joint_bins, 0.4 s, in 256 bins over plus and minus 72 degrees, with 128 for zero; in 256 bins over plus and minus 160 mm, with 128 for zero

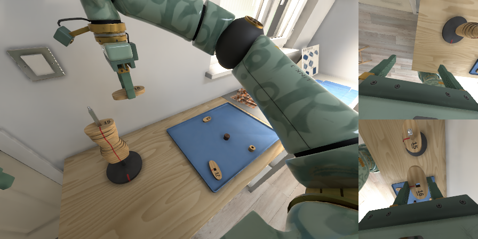R joints 123 14 -82 74 -126 138 -83, 538 -57 353, -1 0 -100, 100 8 -1, 44. L joints 138 59 -101 122 156 -120 103, 414 256 298, 0 0 -100, 0 -100 0, 110. Torso joints 221. Base. Head -28 42. Camera 193 -39 520, 66 -35 -67, -47 -88 0

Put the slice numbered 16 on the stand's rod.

130 112 128 110 127 129 126 98 128 128 128 128 128 128 128 255 128 128 128 128 128 128
